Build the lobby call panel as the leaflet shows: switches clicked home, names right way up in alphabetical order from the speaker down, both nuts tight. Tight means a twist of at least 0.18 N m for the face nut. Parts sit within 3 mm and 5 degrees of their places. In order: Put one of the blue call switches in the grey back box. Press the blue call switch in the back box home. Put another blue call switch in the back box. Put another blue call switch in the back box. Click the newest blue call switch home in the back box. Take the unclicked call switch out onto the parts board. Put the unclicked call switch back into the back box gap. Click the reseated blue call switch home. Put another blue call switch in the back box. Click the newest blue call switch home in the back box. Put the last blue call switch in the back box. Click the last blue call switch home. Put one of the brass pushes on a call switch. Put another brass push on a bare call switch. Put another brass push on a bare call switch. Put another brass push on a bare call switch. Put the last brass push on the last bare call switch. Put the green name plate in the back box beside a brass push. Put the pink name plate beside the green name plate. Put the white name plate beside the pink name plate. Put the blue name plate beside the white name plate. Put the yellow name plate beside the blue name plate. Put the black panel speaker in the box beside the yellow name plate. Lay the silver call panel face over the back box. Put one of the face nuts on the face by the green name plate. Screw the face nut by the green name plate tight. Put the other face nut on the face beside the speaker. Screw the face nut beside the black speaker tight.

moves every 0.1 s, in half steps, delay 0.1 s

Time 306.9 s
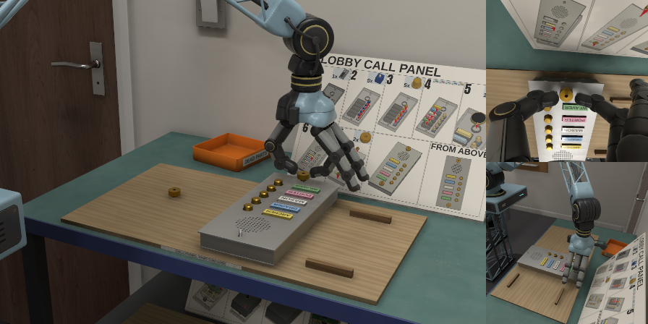C521 R529627568501600499589498454026t500474658i530617663m500524660r470618663e432497541

R500498500500500498500r500504497
R502492500500498496500t500500499i500503497
R508484499497494490500i500502499
R518482496491488479500
R528484495486482467500
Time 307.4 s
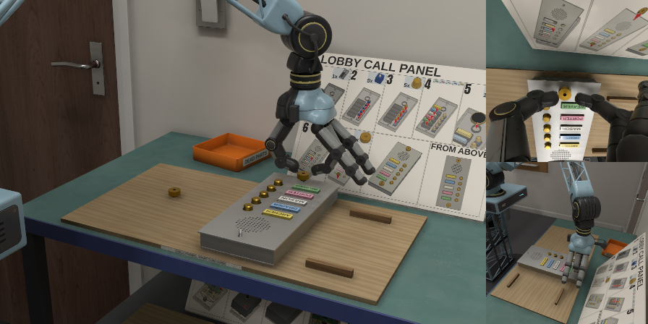C521 R530625568505600498590495456026t500474658i530624657m500524660r470625657e430496542

R534486494483480460500
R533488492485478459500
R529492491487480461500
R523496491492486469500
R511506493496492482500
